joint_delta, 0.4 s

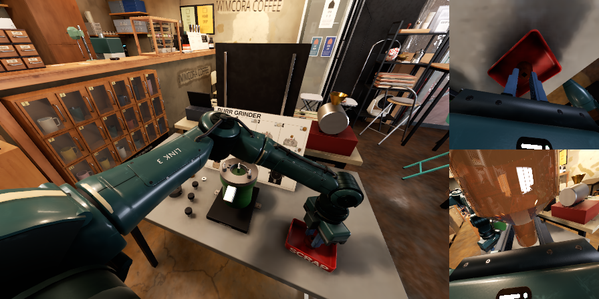R joints 89 69 -105 78 13 59 72, 553 -301 276, 41 91 1, 91 -41 0, 42. L joints 91 -2 -112 76 97 -69 21, 442 -71 48, 0 -1 -100, -83 -56 1, 24. Torso joints 345. Base. Head 29 35. Camera 107 42 530, 72 39 -57, 48 -88 0

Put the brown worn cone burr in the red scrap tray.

R500500500500501500500490 L486498496491495507495512 E500500
